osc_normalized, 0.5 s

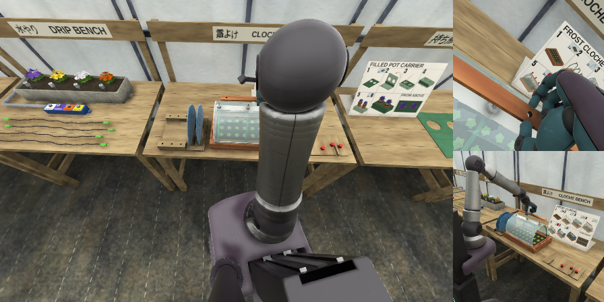R 544 -124 258, -1 0 -100, 97 -26 -1, 10, tips 17 29 106, 18 64 108, 6 44 66, -10 41 59, -21 40 54. Base. Camera 8 139 787, 50 -11 -86, -21 -98 0

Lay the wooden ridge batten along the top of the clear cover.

[0.051, 0.116, -0.056, 0.000, 0.000, 0.000, 0.86, 0.000, 0.000, 0.000, 0.000, 0.000, 0.000, 0.000, 0.000, 0.000, 0.000, 0.000, 0.000, 0.000, 0.000, 0.000, 0.000, 0.000, 0.000]
